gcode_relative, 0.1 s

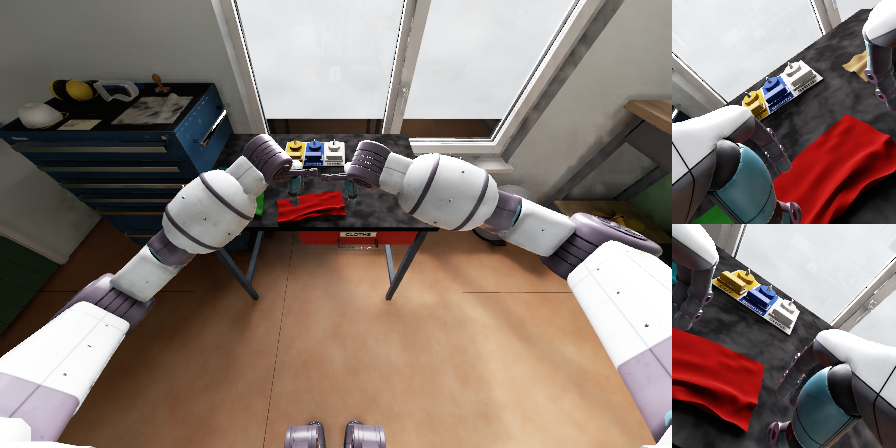R 728 -52 890, 3 0 -100, 100 0 3, 31, tips 22 32 153, 30 84 154, 6 83 155. L 736 132 889, 0 1 -100, -100 0 0, 40, tips 21 -28 153, 30 -88 155, 6 -88 155. Base. Head 0 52. Camera 199 0 1418, 62 0 -79, 0 -100 0

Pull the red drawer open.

T1 G91 G1 X-13.7 Y-1.0 Z-1.1 A0.0 B-1.7 C0.0 S28.7
T1 M100 (thumb) -0.4 1.6 0.0
T1 M100 (middle) 0.0 -1.2 0.0
T2 G91 G1 X0.0 Y0.0 Z0.0 A0.0 B0.0 C0.0 S39.8
